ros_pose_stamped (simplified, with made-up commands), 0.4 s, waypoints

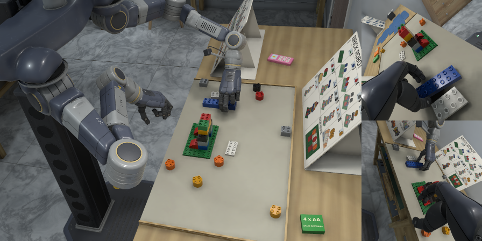R 276 -3 136, 0 0 -100, 77 64 0, 43, tips 15 18 124, 24 75 125, 6 76 125, -10 41 66, -22 39 59. L 474 225 29, 0 0 -100, 5 100 0, 44, tips 15 -17 125, 23 -76 126, 7 -76 125, -10 -40 66, -22 -39 59. Base. Camera 667 -897 976, -24 71 -67, 97 24 -9
right_pose: {position: {x: 0.2755, y: -0.0032, z: 0.1365}, orientation: {x: 0.423, y: 0.906, z: 0.001, w: 0.001}}
right_gripper: {position: 0.0427}
right_thumb: {thumb_x: 0.0148, thumb_y: 0.0178, thumb_z: 0.1244}
right_index: {index_x: 0.0237, index_y: 0.0754, index_z: 0.1251}
right_middle: {middle_x: 0.0064, middle_y: 0.0757, middle_z: 0.1249}
right_ring: {ring_x: -0.0100, ring_y: 0.0406, ring_z: 0.0663}
right_little: {little_x: -0.0217, little_y: 0.0391, little_z: 0.0593}
left_pose: {position: {x: 0.4740, y: 0.2254, z: 0.0293}, orientation: {x: 0.023, y: 1.000, z: 0.000, w: 0.001}}
left_gripper: {position: 0.0436}
left_thumb: {thumb_x: 0.0149, thumb_y: -0.0172, thumb_z: 0.1245}
left_index: {index_x: 0.0232, index_y: -0.0757, index_z: 0.1256}
left_middle: {middle_x: 0.0066, middle_y: -0.0758, middle_z: 0.1250}
left_ring: {ring_x: -0.0099, ring_y: -0.0399, ring_z: 0.0658}
left_little: {little_x: -0.0216, little_y: -0.0393, little_z: 0.0592}
base: {forward: 0.0000, left: 0.0000, turn_left: 0.000}

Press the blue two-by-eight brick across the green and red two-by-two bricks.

right_pose: {position: {x: 0.2756, y: -0.0032, z: 0.1364}, orientation: {x: 0.423, y: 0.906, z: 0.001, w: 0.001}}
right_gripper: {position: 0.0429}
right_thumb: {thumb_x: 0.0147, thumb_y: 0.0179, thumb_z: 0.1244}
right_index: {index_x: 0.0237, index_y: 0.0752, index_z: 0.1251}
right_middle: {middle_x: 0.0064, middle_y: 0.0756, middle_z: 0.1249}
right_ring: {ring_x: -0.0101, ring_y: 0.0404, ring_z: 0.0658}
right_little: {little_x: -0.0215, little_y: 0.0391, little_z: 0.0593}
left_pose: {position: {x: 0.4458, y: 0.2234, z: 0.0291}, orientation: {x: 0.043, y: 0.999, z: 0.000, w: 0.001}}
left_gripper: {position: 0.0438}
left_thumb: {thumb_x: 0.0150, thumb_y: -0.0167, thumb_z: 0.1245}
left_index: {index_x: 0.0231, index_y: -0.0764, index_z: 0.1255}
left_middle: {middle_x: 0.0066, middle_y: -0.0758, middle_z: 0.1251}
left_ring: {ring_x: -0.0099, ring_y: -0.0400, ring_z: 0.0657}
left_little: {little_x: -0.0214, little_y: -0.0393, little_z: 0.0592}
